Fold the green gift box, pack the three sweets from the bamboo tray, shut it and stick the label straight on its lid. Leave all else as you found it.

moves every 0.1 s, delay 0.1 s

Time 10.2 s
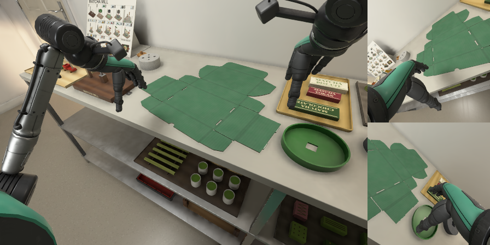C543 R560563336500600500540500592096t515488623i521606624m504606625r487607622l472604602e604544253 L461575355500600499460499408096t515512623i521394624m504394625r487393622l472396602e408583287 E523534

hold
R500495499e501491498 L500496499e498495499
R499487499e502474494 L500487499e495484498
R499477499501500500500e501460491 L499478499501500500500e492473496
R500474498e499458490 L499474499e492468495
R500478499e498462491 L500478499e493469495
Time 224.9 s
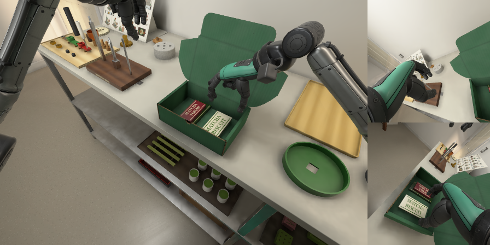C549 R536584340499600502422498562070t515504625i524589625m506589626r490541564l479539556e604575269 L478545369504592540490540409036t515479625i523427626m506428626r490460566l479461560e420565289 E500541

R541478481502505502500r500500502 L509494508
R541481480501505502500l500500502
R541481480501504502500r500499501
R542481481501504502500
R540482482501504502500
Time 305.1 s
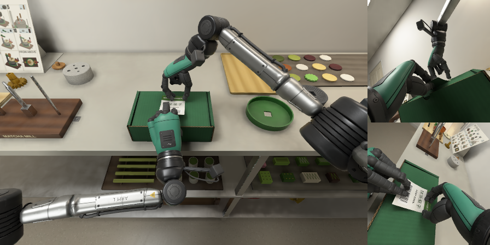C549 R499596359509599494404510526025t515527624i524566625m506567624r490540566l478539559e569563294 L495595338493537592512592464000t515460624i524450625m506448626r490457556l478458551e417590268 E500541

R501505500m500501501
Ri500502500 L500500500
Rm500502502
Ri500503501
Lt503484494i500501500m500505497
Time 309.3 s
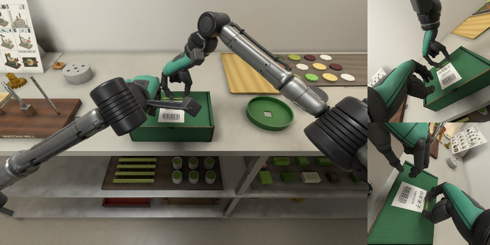C549 R499592356511599499404511526030t515527624i524568626m507576628r490540566l478539559e572562293 L478583335498596529490529405014t515468624i524439625m506439626r490460566l479461559e403578268 E500541

R501496472506499498500m499492497e522505493 L446489508492521501500
R501505472505500499500 L446492509491520501500
R500512485502500500500 L445494509491520501500
R500516496 L444494510491521501500
R499516500 L444494510491521501500
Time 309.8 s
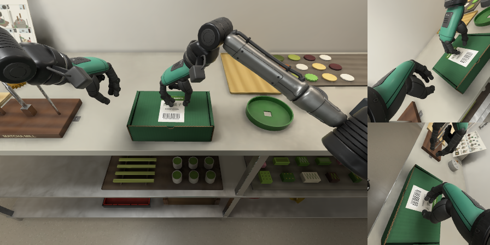C549 R499593348512599506404510527026t515527624i524567625m506568625r490540566l478539559e579565291 L452579339504599515458515411014t515468624i524439625m506439626r490460566l479461559e384563254 E500541

R500512500 L457495507494516500500
R501506500 L480498503497508500500
hold
Ri500503501
R502501500
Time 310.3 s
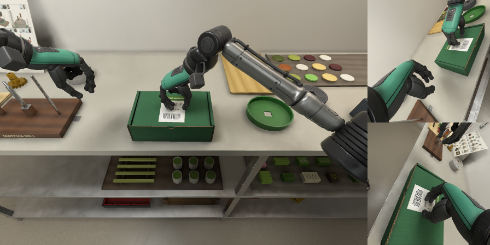C549 R498596348511599506404509526025t515527624i524566625m506568625r490540566l478539559e579567290 L437578341505600507442509419014t515468624i524439625m506439626r490460566l479461559e380557250 E500541

R501492500 L500500500
R501485499501500499500i500503501
R500483496503500499500i500501500
R500489485505499498500t500499500i500499500
R500496472506499498500
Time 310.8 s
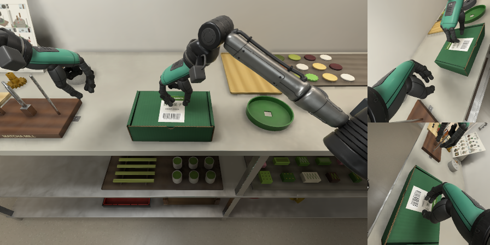C549 R499591346513599508404510527026t515527624i523569626m506568625r490540566l478539559e580565290 L437578341505600507442509419014t515468624i524439625m506439626r490460566l479461559e380557249 E500541

R500505472505499498500
R500512485502500499500
R500516497
R500516501
R500512500
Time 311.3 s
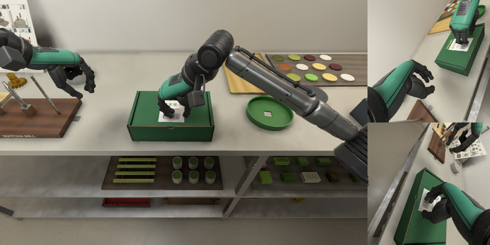C549 R499595338515598514404511526027t515526624i524567626m506568625r490540566l478539559e584568287 L437578341505600507442509419014t515468624i524439625m506439626r490460566l479461559e380557249 E500541

hold
hold
Ri501502501
hold
Ri502503501
hold
Ri502504501
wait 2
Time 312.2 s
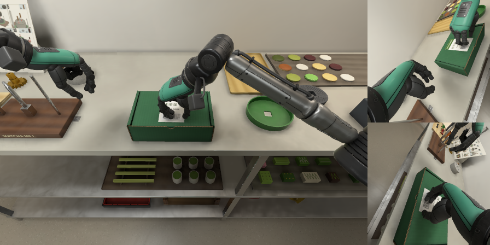C549 R498596338513598514404509527026t515526624i524566625m506568625r490540566l478539559e585569287 L437578341505600507442509419014t515468624i524439625m506439626r490460566l479461559e380557249 E500541

Ri501504501
R501506499
Ri501505501 L501499499
hold
L500500500
hold
R501502499t500497500i502509502m500503500
R502484499500500498500t500491500i502516501m500509500
R505464498501499498500t500489500i502521500m500511500
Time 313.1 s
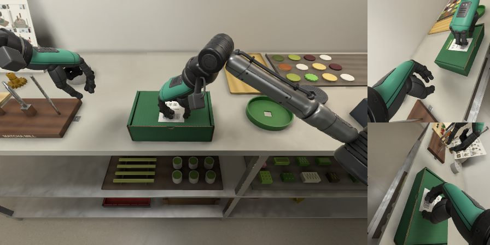C549 R499596338514598514404510527030t515524624i524570626m506569625r490540566l478539559e585569287 L438578341505600507442509419014t515468624i524439625m506439626r490460566l479461559e380557249 E500541

R518457496502499499500i500510499
R534465493502500500500i499499500e527484493
R547476491502500500500i498494500
R552483490502500499500
R552487489
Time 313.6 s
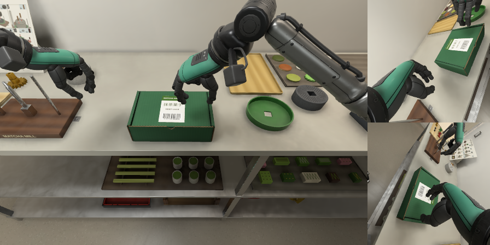C549 R517578335515597518404510527050t515514624i524580625m506579625r490540566l478539559e598561282 L438578341505600507442509419014t515468624i524439625m506439626r490460566l479461559e380557249 E500541

R552486489501500499500
R552486489501499499500
R549487490501499499500
R531492494
R512497498
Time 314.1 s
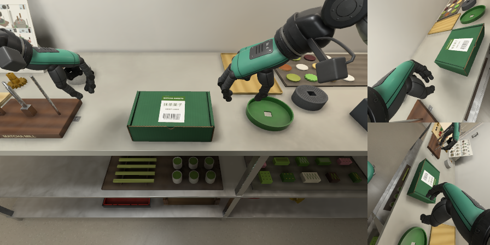C549 R541571330516596521404510526050t515514624i523579625m506579625r490540566l478539559e614557268 L437578341505600507442509419014t515468624i524439625m506439626r490460566l479461559e380557249 E500541

hold
hold
hold
hold
hold
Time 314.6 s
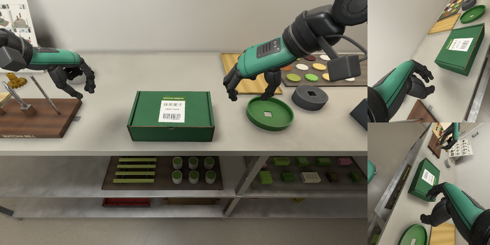C549 R541571329516597520404511526050t515514624i523579625m506579625r490540566l478539559e615557268 L438578341505600507442509419014t515468624i524439625m506439626r490460566l479461559e380557249 E500541

hold
hold
hold
hold
hold
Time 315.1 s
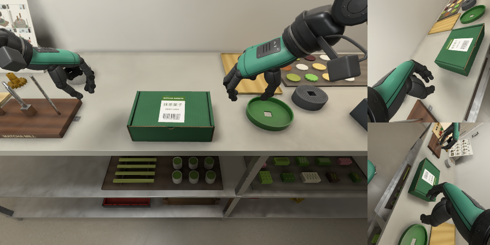C549 R541571329516597520404511526050t515514624i523579625m506579625r490540566l478539559e614557268 L438578341505600507442509419014t515468624i524439625m506439626r490460566l479461559e380557249 E500541

hold
hold
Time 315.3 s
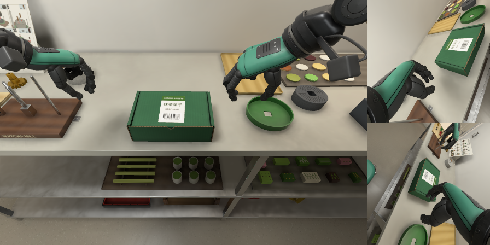C549 R541571329516597520404511526050t515514624i523579625m506579625r490540566l478539559e614557268 L438578341505600507442509419014t515468624i524439625m506439626r490460566l479461559e380557249 E500541

hold
hold
hold
hold
R500500500
done
